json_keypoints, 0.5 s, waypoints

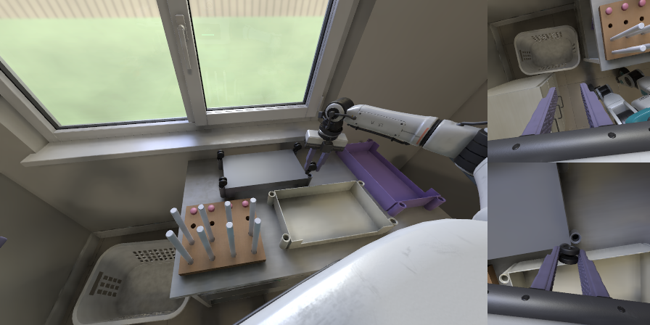R 453 -494 891, 5 -1 -100, -57 -82 -2, 34. L 381 279 1134, 8 -3 -100, -34 -94 0, 44. Base. Head -25 44. Camera 144 -35 1375, 65 -31 -69, -42 -91 0
{"right": {"points": [447.4, -493.1, 1010.8, 468.5, -472.5, 891.5, 438.0, -516.5, 890.5]}, "left": {"points": [371.4, 282.9, 1253.2, 370.2, 249.5, 1133.7, 391.9, 309.4, 1133.7]}, "base": [0.0, 0.0, 0.000], "head": [-0.438, 0.767]}

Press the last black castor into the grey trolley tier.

{"right": {"points": [448.6, -521.2, 999.9, 462.7, -502.4, 880.2, 450.9, -544.3, 880.2]}, "left": {"points": [371.7, 282.7, 1253.2, 370.4, 249.4, 1133.6, 392.0, 309.4, 1133.7]}}
